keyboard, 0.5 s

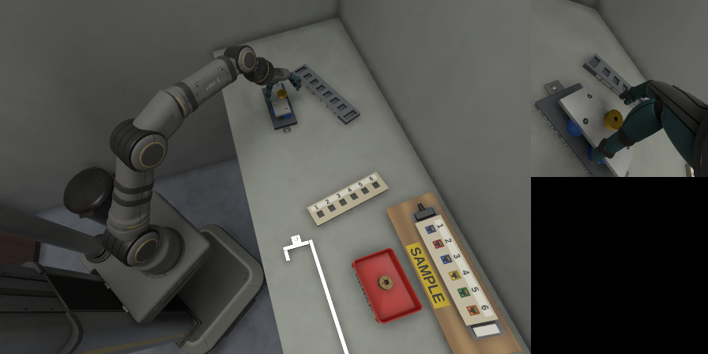R -29 673 608, 0 100 0, 90 0 43, 81, tips 12 -10 103, 18 89 104, 3 89 105. Base. Camera 1536, -11 90 43, 99 12 0

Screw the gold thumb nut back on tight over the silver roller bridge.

> a14 r48 s17 i9 e6 j2
